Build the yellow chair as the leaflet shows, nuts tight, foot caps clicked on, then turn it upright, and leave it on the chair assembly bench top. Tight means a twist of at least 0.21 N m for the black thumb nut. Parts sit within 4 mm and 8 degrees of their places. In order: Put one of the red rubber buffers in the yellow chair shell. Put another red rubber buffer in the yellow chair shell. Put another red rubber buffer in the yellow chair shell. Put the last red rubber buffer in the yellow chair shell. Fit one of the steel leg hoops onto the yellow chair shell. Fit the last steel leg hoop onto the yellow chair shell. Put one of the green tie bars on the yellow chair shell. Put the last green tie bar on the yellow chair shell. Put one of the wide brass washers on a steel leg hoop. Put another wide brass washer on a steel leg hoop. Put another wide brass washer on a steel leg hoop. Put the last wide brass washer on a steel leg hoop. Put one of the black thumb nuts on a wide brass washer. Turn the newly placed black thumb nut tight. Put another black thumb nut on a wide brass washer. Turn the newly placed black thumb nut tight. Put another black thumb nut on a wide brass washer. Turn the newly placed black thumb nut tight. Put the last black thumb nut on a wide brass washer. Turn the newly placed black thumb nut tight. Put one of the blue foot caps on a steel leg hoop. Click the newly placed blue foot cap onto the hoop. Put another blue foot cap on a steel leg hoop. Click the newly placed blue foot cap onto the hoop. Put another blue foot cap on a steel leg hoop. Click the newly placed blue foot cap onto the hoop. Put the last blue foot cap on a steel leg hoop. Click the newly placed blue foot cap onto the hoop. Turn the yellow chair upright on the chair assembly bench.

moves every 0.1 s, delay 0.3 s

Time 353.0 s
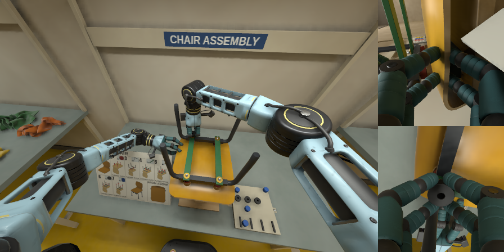C544 R504610351500600500501500400004t519490629i519510630m481510630r481491630e557548295 L488629344596517480485598512001t518510630i519493630m481493631r481511630e411584291

R500498499500536500500t499506497i500487493m500487494 Lt501474483
R501497499500520500500t499507497i500486493m500487494r500513493
Rt499509497i500485492m500485493r500515493
Rt500510496i500483491m500483492r500516492
Rm500483491r500517491
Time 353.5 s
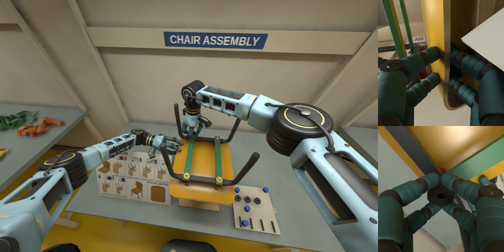C544 R504610351500600500429500429000t519492628i519506629m481508629r481494629e556547295 L488629344596517480485598512001t518510630i519493630m481493631r481511630e411584291

R500498498i500484491m500484492r500515492
Rt499507497i500486493m500486494r500513493
Ri500487494m500488495r500512495
Rt499503499i500493496m500493497r500506497
Rt499496501i500503500m500502500r500497500
Rt499491502i500510502m500508502r500490502
R501498499t499491502i500511502m500509502r500489502
Rt499491502i500513502m500509502r500487502
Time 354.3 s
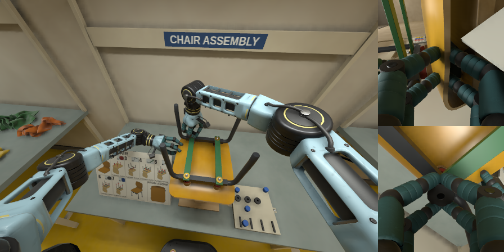C544 R504610351500600500424500435000t519492629i519506630m481508629r481494629e556547295 L488629344596517480485598512001t519510630i519493630m481493631r481511630e411584291

Ri500510501m500507501r500490501
Rt500499500m500502500r500497500
R501500498500499500500t500502499i500499499m500498499r500502499
R501499498500492500500t500506498i500491498m500492498r500508498
R501499498500481500500t500502500i500497500m500498500r500502500
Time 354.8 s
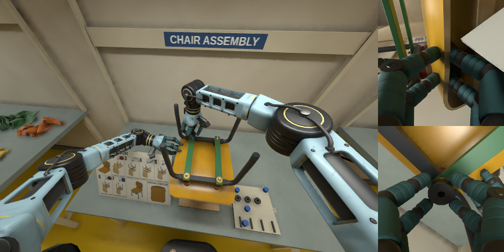C544 R504609352500600500424500435022t518481631i519519631m481519631r481481631e556547295 L488629344596517480485598512001t519510630i519493630m481493631r481511630e411584291

R501499498500463500500t500503499i500495498m500495498r500505498
R501499498500448500500t500499501i500501501m500502501r500498501
R501499498500437500500
R501499498500432500500m500503501
R501499498500430501500
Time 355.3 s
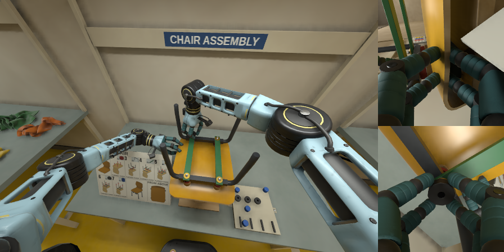C544 R504609352500600500436500423014t518485630i519515630m481514630r481485630e556547295 L488629345596517480485598512001t519510630i519493630m481493631r481511630e411584291

R501500498500432501500t500505500i500495500m500496500r500504500
R501500498500442501500
R501500498501458500500t500505500i500495500m500495500r500505500
R501499498501482500500t500503499i500495498m500496499r500504499
R501499498501506500500t500508496i500485493m500488494r500513494
